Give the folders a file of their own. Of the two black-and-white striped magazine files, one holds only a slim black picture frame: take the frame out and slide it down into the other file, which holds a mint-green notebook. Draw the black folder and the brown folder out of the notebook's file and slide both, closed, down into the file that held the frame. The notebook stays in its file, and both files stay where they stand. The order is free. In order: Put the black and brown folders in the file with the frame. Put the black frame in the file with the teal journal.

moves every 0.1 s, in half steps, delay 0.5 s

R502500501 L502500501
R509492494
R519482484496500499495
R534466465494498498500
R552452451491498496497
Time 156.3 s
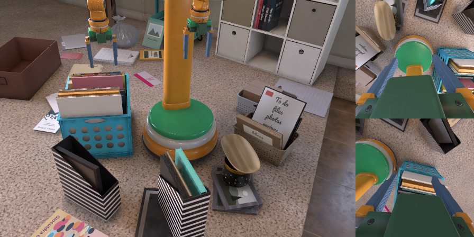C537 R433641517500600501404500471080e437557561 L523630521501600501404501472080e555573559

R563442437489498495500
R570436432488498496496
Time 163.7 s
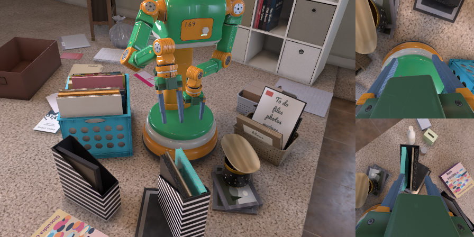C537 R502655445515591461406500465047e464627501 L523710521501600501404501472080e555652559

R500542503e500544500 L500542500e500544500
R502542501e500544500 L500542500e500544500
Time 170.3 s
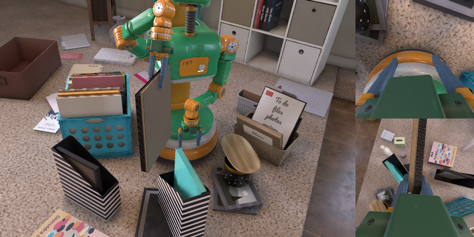C537 R484628457486588455410507542025e458604507 L523748521501600501404501472080e555691559

R455532508500560497500e502498501
R453536508498560499500e498504496
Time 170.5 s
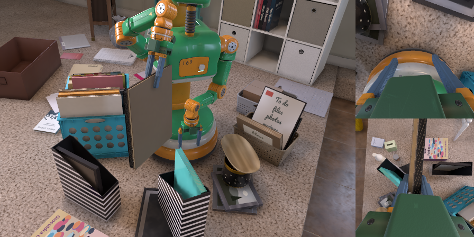C537 R480629459477588458421508561025e458602508 L523748521501600501404501472080e555691559

R451540507497562498500e492514490
R449544506498562499500e493520485
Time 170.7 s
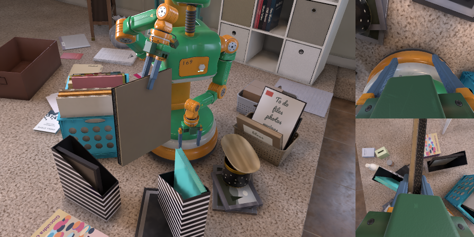C537 R476632460469588465437509577025e458601509 L523748521501600501404501472080e555691559

R448548505498562499500
R445550506498560499500
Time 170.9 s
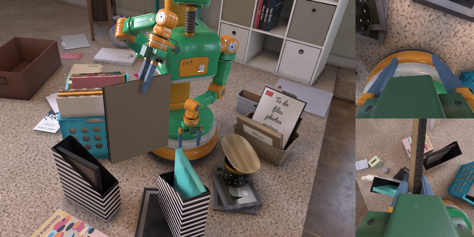C537 R471635461462588473456509589025e459601509 L523748521501600501404501472080e555691559

R443554504497560498500
R444552503497558498500
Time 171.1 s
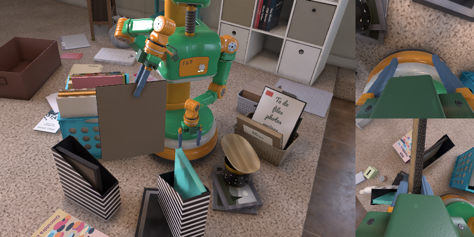C537 R466640462458589481477510597025e458603508 L523748521501600501404501472080e555691559

R457540502497544500500
R472528502497530500500
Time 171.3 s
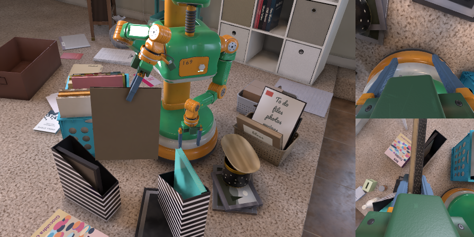C537 R460645462455589491500510599025e457605506 L523748521501600501404501472080e555691559

R486512502497516500500
R496502502500506500500
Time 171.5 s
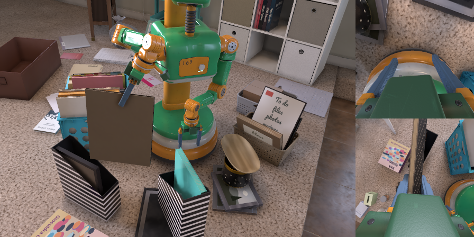C537 R454651463455590501522510597025e455609505 L523748521501600501404501472080e555691559

hold
hold
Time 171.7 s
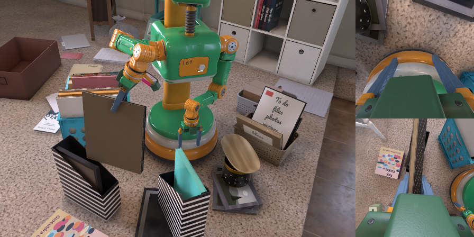C537 R449656463457590509542511590025e454612503 L523748521501600501404501472080e555691559

hold
hold
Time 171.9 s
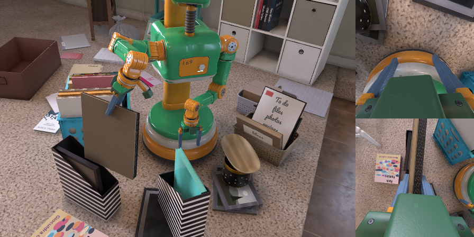C537 R446659463458590512550512586025e453613503 L523748521501600501404501472080e555691559

hold
hold
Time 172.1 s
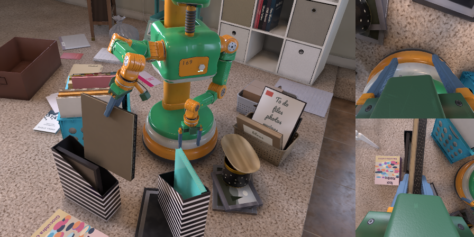C537 R446659463459590513551511585025e453613503 L523748521501600501404501472080e555691559

hold
hold
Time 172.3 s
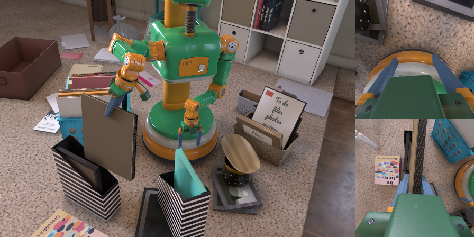C537 R446659463459590513551511586025e453613503 L523748521501600501404501472080e555691559

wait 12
R485504507
R467514516503500500500
R442528523504502498500
R427540527507502497500
R421548530507502497500
R421554530508502496500
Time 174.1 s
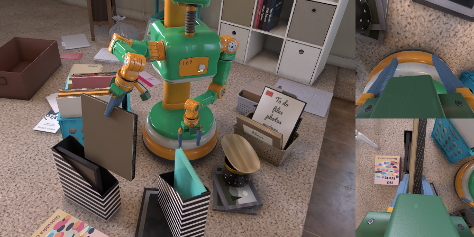C537 R446660463459590513551511586025e453613503 L523748521501600501404501472080e555691559

R428560526507502497500
R439570521507502497500e472544512
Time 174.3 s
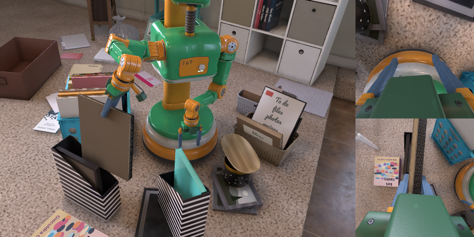C537 R439663465460590514551510586025e447615505 L523748521501600501404501472080e555691559

R459582510507500497500e486550500
R477594506505500496500
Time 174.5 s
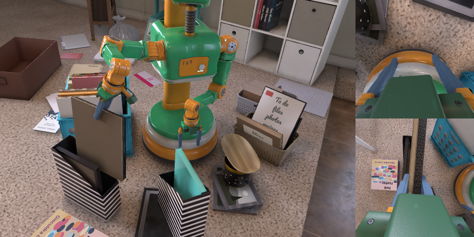C537 R431668468461591516551507585025e442619508 L523748521501600501404501472080e555691559

R492598501502500497500
R497600500
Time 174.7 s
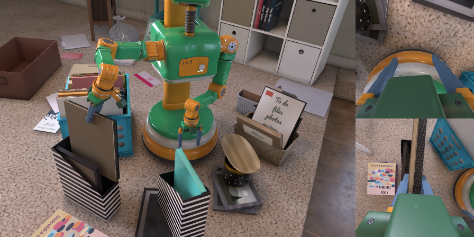C537 R425673471463591518552504585025e439621509 L523748521501600501404501472080e555691559

R500592503
R502584504
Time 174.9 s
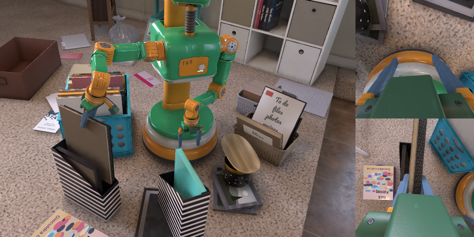C537 R418684472464591521552501585025e435628511 L523748521501600501404501472080e555691559

R505572503
R505560503
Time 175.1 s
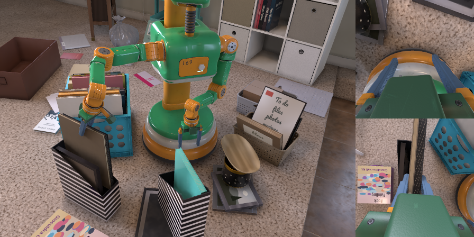C537 R417695473465591522552500585025e435632510 L523748521501600501404501472080e555691559

R505548503
R504540505
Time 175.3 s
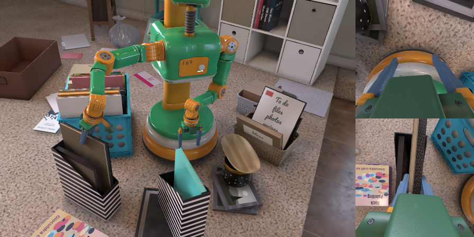C537 R416705473465591522552500585025e436635509 L523748521501600501404501472080e555691559

R504532505
R504526505
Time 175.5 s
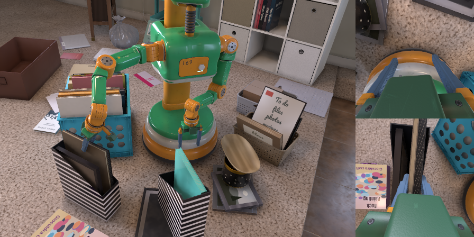C537 R416714473466591522552500585025e437639507 L523748521501600501404501472080e555691559

R503520502
R502514501
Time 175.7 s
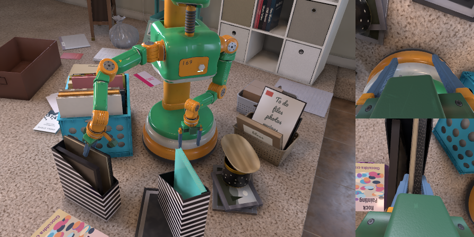C537 R417718473466591522552500585025e438640506 L523748521501600501404501472080e555691559

R502508501
R500508503498500499500
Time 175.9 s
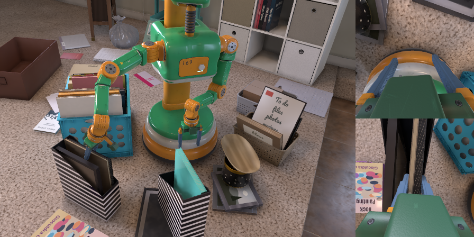C537 R417723473465591522552500585025e440642505 L523748521501600501404501472080e555691559

hold
hold
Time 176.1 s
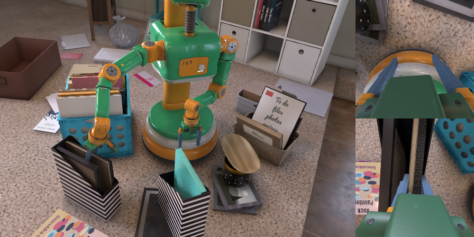C537 R417726474466591521552500585025e440644505 L523748521501600501404501472080e555691559

hold
hold
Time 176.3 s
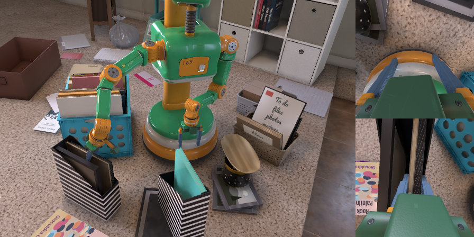C537 R417726474465591522552500585025e441645504 L523748521500600501404501472080e555691559

hold
hold
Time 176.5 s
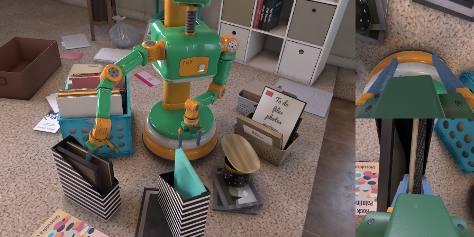C537 R417726474465591521552500585025e441645504 L523748521500600501404501472080e555691559

R500500500500500500500
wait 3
R500498500
hold
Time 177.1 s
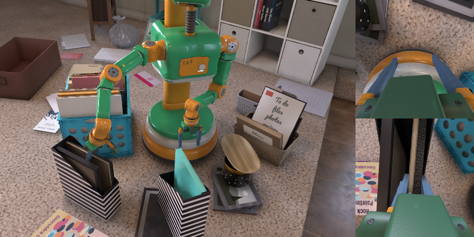C537 R417726474465591521552500585025e441645504 L523748521500600501404501472080e555691559

hold
hold
